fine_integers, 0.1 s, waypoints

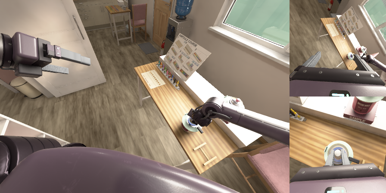R 500 -224 160, 49 -23 -84, -42 -91 0, 20. L 320 301 576, 66 -31 -69, 3 -90 44, 110. Base. Camera 125 21 769, 58 16 -80, 27 -96 0
49950,-22424,16026,28292,-6175,8399,1996,32023,30074,57572,25488,2617,9468,11000,0,0,0

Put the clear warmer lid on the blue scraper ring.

49950,-22424,15426,28263,-6289,8296,0,32087,30124,57556,25489,2613,9481,11000,16,11,1
